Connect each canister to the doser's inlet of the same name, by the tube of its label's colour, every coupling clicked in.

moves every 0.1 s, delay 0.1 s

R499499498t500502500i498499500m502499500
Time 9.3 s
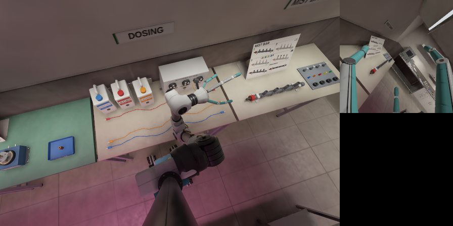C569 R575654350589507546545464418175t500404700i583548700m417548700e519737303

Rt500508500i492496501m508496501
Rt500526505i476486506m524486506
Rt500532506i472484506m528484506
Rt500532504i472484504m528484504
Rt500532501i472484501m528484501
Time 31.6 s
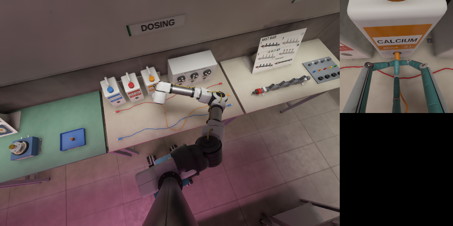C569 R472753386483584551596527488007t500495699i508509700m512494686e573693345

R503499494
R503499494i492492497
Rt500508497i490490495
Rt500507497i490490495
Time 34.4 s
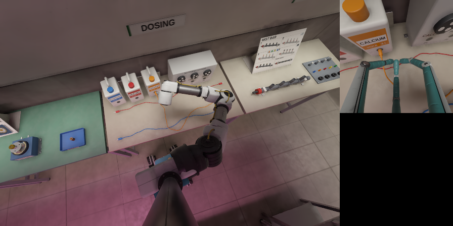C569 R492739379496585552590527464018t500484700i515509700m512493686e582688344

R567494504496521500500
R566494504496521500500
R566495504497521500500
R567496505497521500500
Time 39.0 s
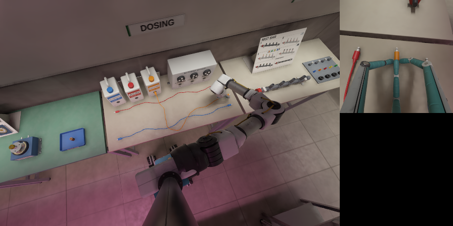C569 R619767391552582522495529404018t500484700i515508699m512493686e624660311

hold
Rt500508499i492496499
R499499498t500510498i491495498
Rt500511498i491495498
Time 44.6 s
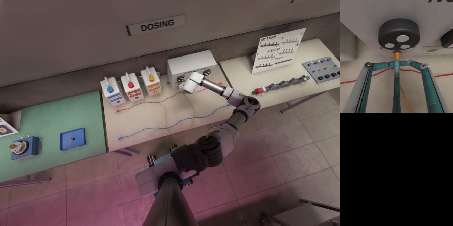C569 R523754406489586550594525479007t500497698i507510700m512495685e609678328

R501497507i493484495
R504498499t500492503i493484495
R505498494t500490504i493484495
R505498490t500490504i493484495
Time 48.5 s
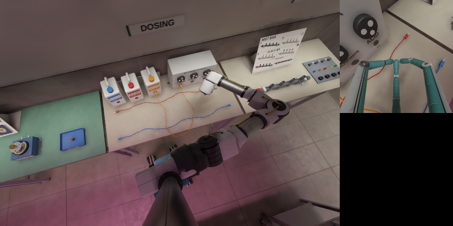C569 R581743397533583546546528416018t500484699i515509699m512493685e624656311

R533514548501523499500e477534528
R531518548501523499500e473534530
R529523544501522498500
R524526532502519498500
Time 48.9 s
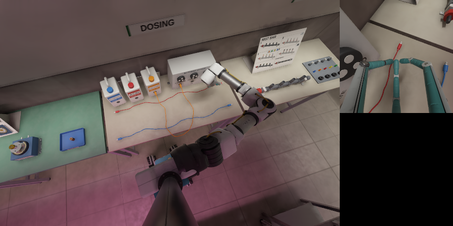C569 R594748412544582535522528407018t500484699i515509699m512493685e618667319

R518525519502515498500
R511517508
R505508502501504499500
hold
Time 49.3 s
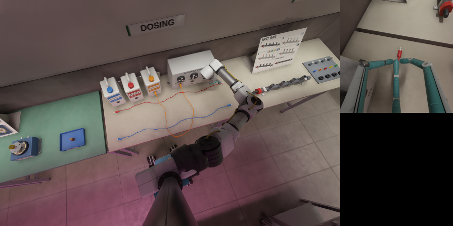C569 R601756420552581527504529404018t500484699i515509699m512493685e610675326

hold
hold
R504503499500503500500
R510509500500505500500
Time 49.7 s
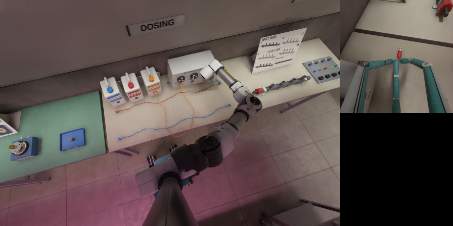C569 R602757420552581527503529404018t500484699i515509699m512493685e609676326

R513516501500506500500
R514520502500505500500
R510520501
R505516500500502500500
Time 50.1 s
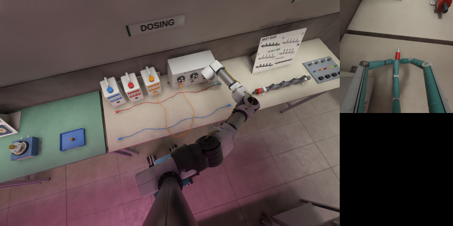C569 R606763421554581523497529404018t500484699i515509699m512493685e608678327

R502509499
hold
hold
hold
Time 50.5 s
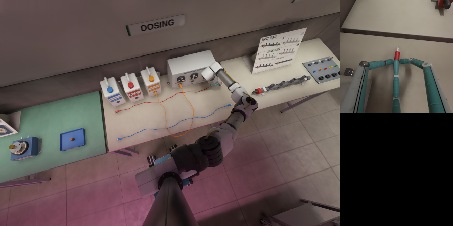C569 R607767421554581522496529404018t500484699i515509699m512493685e606680328

Rt500506501i492495499
hold
Rt500507500i492495499
Rt500508499i493496499
Rt500510498i492495498
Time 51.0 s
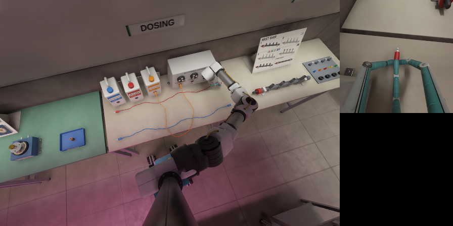C569 R607766421554581522496529404010t500489700i509505699m512493685e607680328

Rt500510498i492494498
Rt500512496i491492497
Rt500513495i491490496
Ri490488495
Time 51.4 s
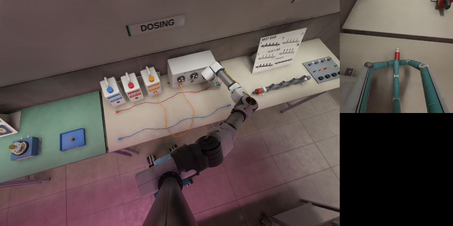C569 R607766421554581522496529404008t500492701i508506700m512493685e607680328

Ri491487495
Ri491486495
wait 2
R499496498
R499490498500499501500
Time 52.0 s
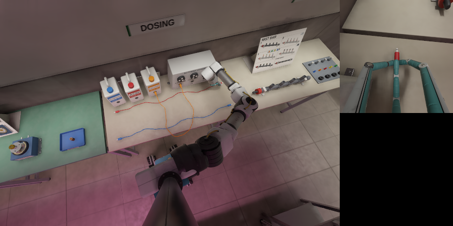C569 R607766421554581522496529404008t500493700i508506700m512493685e607680328

R500481498500493501500
R501472497501486500500
R500467495501480500500
R500466494500477500500
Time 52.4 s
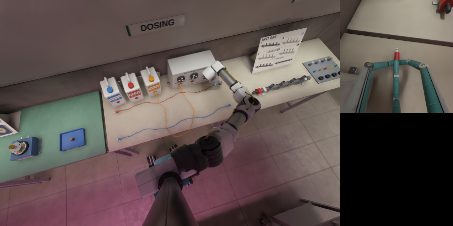C569 R607762421552581526502529404008t500493700i508506700m512493685e610676325

R498466493500475500500
R497467491500475500500
R492470487500474500500
R488475482500475500500
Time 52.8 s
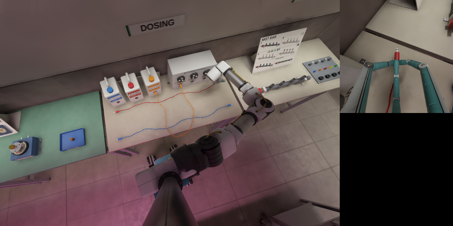C569 R606751420543581539528530409008t500493700i508506700m512493685e619666318

R484481478500474500500
R481484477500475500500
R480488475499474500500
R480491475499475501500
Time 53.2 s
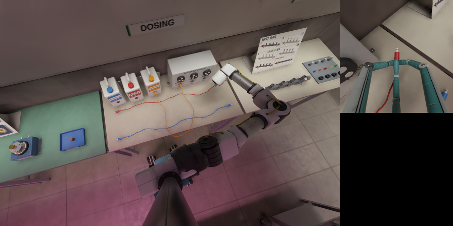C569 R601744415531581550553529421008t500493700i508506700m512493685e625653309

R480496474499475501500
R479499475500475501500
R479503475500474500500
R480507476500474500500
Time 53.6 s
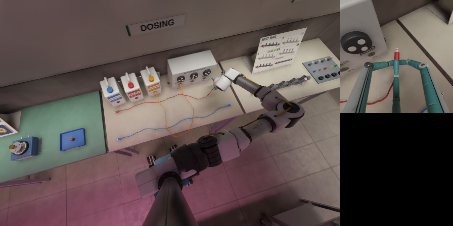C569 R594743408515581556573529439008t500493700i508506700m512493685e628643302

R481511478500474500500
R482514482500474501500
R484516493499474501500
R486517505500475501500
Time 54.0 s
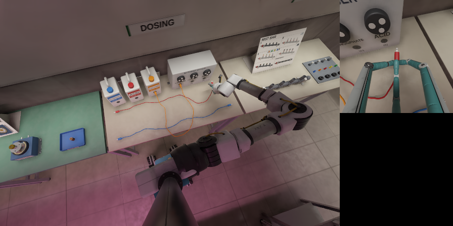C569 R586746402498581558588529463008t500493700i508506700m512493685e629636298

R491514514500479500500
R494510515501484500500
R496505510501490500500
hold
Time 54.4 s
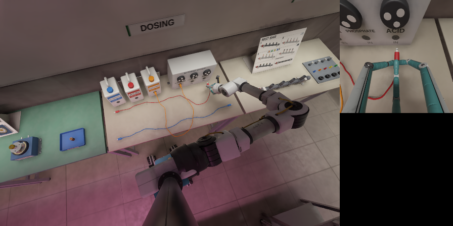C569 R582751404483582555595529486008t500493700i508506700m512493685e628639301

hold
hold
hold
hold
hold
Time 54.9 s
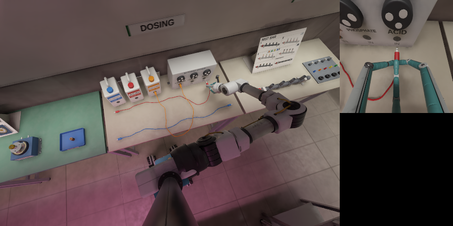C569 R581752406481581555595529490008t500493700i508506700m512493685e628640301

R497498498
R496498497
hold
hold
hold
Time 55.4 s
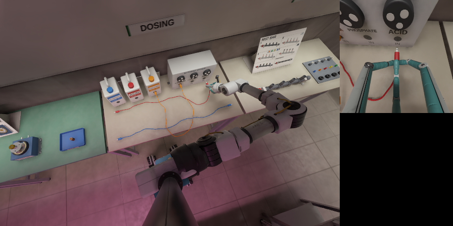C569 R581752405481581555595529490008t500493700i508506700m512493685e628640301

hold
R495500505500501500500
R492501511499503500500
R490502518499504499500
R490502520499505499500
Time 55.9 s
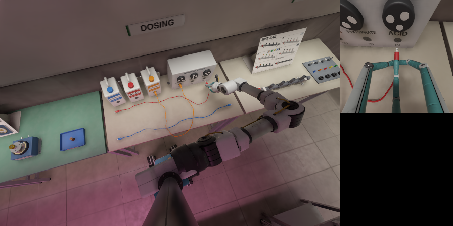C569 R580753408482582555595529488008t500493700i508506700m512493685e628642302

R491501518
R492500514
R494499513
R495498514
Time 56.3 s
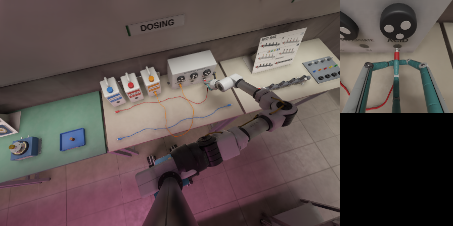C569 R578754414484582555595528485008t500493700i508506700m512493685e627649306

R494498516
R493497518
R491496521
R491497522t500499500i492488496
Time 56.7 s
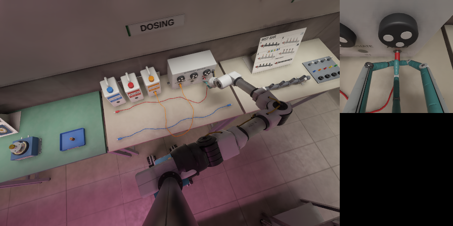C569 R576754419484583554595528485007t500496699i507509700m512494685e626654309

R492496521t500498501i493484495
R495496519i493484495
R499497508i493484495
R502497501
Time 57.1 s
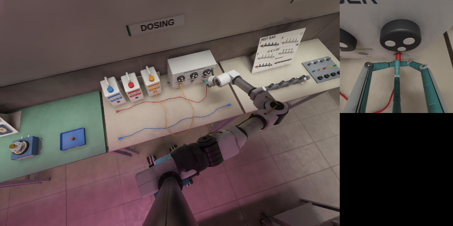C569 R576754422485583553595527484006t500497697i505511700m513495685e625657312

R503497495
R503497492
R501497492i495490497
Ri492487495
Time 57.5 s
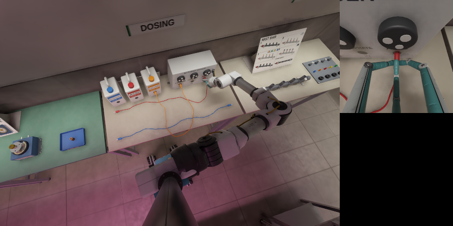C569 R577753419484582555595528485008t500492700i507506700m512493685e626654308

Ri492486494
Ri492485494
Rt500503499
Rt500502499i492486494
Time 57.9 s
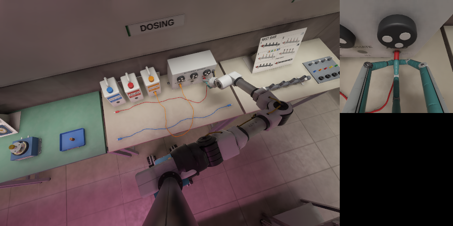C569 R577754418484582555595528485009t500490701i508504700m512493685e625653307

Rt500495498i506496498
R497497496i508499498
Rt500496498i507500498
Rt500493501i508504500
Rt500495502i507508503
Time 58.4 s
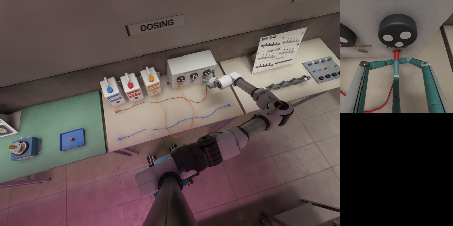C569 R576753418484582555595528485016t500485698i514504698m512493685e626652307

Rt500497502i502509503
Rt500501500i498505502
Rt500503499i496499500
Ri497496499
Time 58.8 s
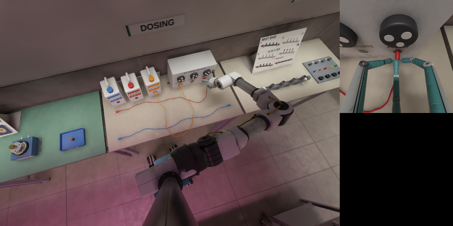C569 R577753418484582555595528485024t500481700i518513700m512493685e626653308

Rt500502500
hold
Rt500501500
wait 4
R500498499
hold
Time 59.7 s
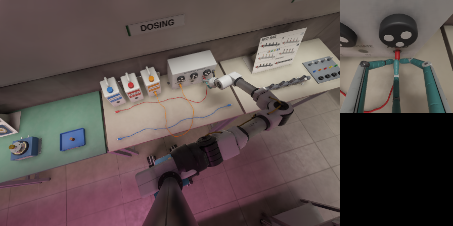C569 R577753418484582555595528485018t500484700i515509699m512493685e626653308

hold
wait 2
R500495498
R502490497
R504480491500498500500
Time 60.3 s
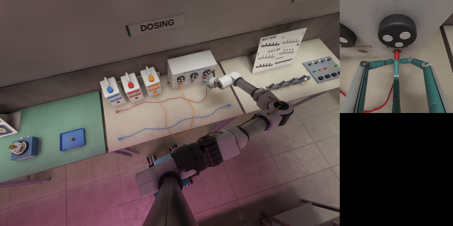C569 R577753418484582555595528485018t500484700i515509699m512493685e626652307

R505472482500496500500
R503467466500493500500
R498467453499491500500e507452471
R488474442499489500500
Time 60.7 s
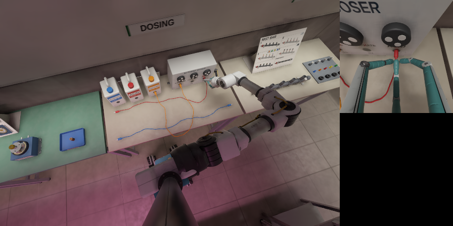C569 R579746413482582554595528488018t500484700i515509699m512493685e628643303

R478482438498488500500
R468490437498488500500
R461493440498488499500
R455495443498488499500
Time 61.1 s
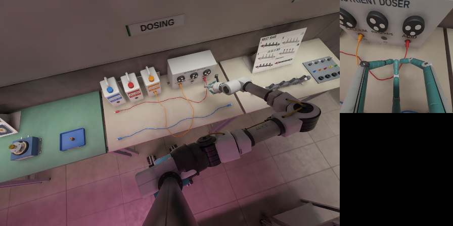C569 R573739394476583551596528500018t500484700i515509699m512493685e629628294

R450495447497488499500
R446496452497488499500
R443496455497489499500e501508505
R440497459497489498500
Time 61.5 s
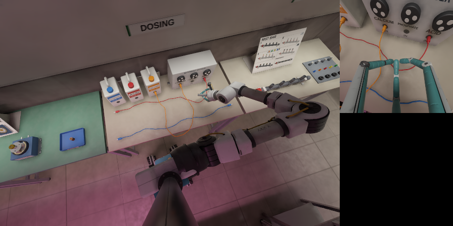C569 R558737377471584545596526512018t500484700i515509699m512493685e628622292

R439497462498488498500
R437497465498488498500
R436498468498488499500
R435497470498489499500
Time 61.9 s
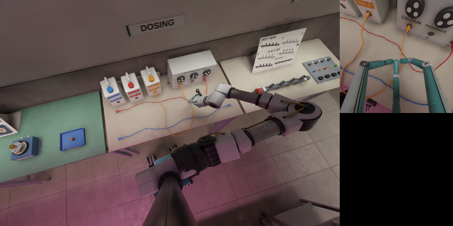C569 R538737364467586539594525524018t500484700i515509699m512493685e629630297

R434498473499489499500
R433498475500488499500
R432498477500488500500
R432498478500488500500
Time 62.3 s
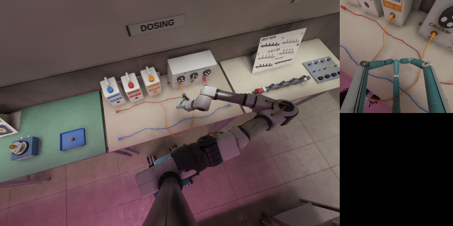C569 R517737354463587533590525536018t500484700i515509699m512493685e626652309

R432499480500489500500
R431500482501489500500
R430500483501489501500e442560538
R430501485501489501500
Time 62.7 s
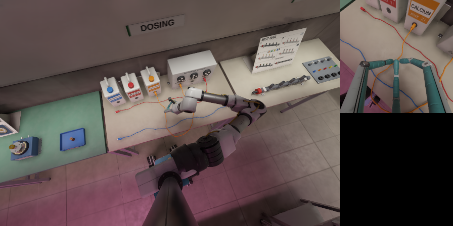C569 R494737347459587528584525548018t500484700i515509699m512493685e612679323

R430501487501488502500
R430502490502488502500
R430503493502488503500
R430505496502489503500
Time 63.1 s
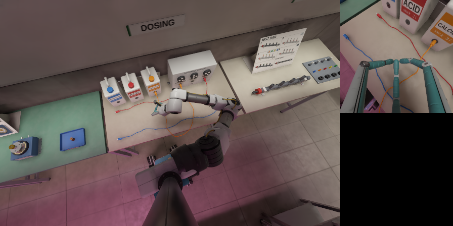C569 R471738343454586522577526559018t500484700i515509699m512493685e590696334

R430507499501489503500
R430508504501489503500
R431509508501488503500
R432510514501488503500
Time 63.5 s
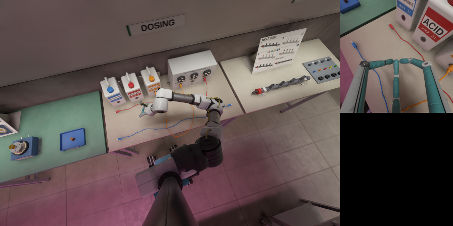C569 R448740342449584517568527568018t500484700i515509699m512493685e569704340

R434512519501488503500
R436514525501489503500
R439516530501489503500
R443521533501489503500
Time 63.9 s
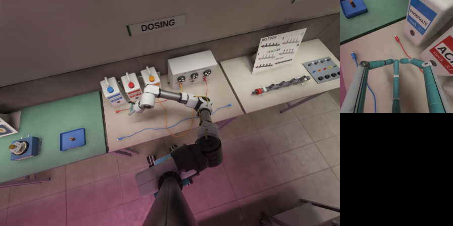C569 R426744348445583510557528577018t500484700i515509699m512493685e552706343

R448525532501489503500
R459529523501491502500
R471528512501493501500
R484520503501496501500
